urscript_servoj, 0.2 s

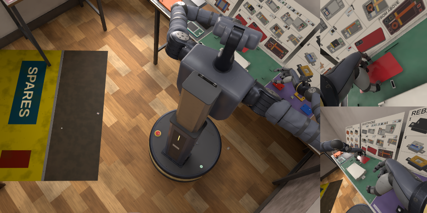R joints 48 95 -70 130 137 -23 -4, 370 -209 943, -19 76 -62, 97 25 0, 32, tips 15 15 124, 15 79 126, 6 43 75, -10 40 66, -21 39 59. L joints 66 35 -83 106 36 -71 66, 549 78 819, -1 0 -100, -98 19 1, 41, tips 16 -9 119, 15 -86 120, 6 -44 68, -10 -41 60, -22 -40 54. Torso joints 642. Base. Camera -596 -141 2164, 33 22 -92, 62 -79 4
servoj([0.8331, 1.6647, -1.2191, 2.2759, 2.3952, -0.4036, -0.0687]) # right
rq_move(170) # right
set_thumb([0.015, 0.015, 0.124]) # right
set_index([0.015, 0.079, 0.126]) # right
set_middle([0.006, 0.043, 0.075]) # right
set_ring([-0.010, 0.040, 0.066]) # right
set_little([-0.021, 0.039, 0.059]) # right
servoj([1.1521, 0.6104, -1.4523, 1.8524, 0.6369, -1.2411, 1.1454]) # left
rq_move(147) # left
set_thumb([0.016, -0.009, 0.119]) # left
set_index([0.015, -0.086, 0.120]) # left
set_middle([0.006, -0.044, 0.068]) # left
set_ring([-0.010, -0.041, 0.060]) # left
set_little([-0.022, -0.040, 0.054]) # left
set_torso([0.642])
set_base([0.000, 0.000, 0.0000])

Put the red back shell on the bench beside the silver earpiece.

rq_move(169) # right
set_thumb([0.014, 0.014, 0.124]) # right
set_index([0.014, 0.079, 0.126]) # right
set_middle([0.005, 0.043, 0.074]) # right
set_ring([-0.010, 0.041, 0.066]) # right
set_little([-0.022, 0.039, 0.059]) # right
servoj([1.1546, 0.6102, -1.4505, 1.8532, 0.6399, -1.2440, 1.1442]) # left
rq_move(143) # left
set_thumb([0.016, -0.008, 0.122]) # left
set_index([0.015, -0.088, 0.123]) # left
set_middle([0.006, -0.044, 0.067]) # left
set_little([-0.021, -0.040, 0.054]) # left
set_base([0.000, 0.000, -0.0001])
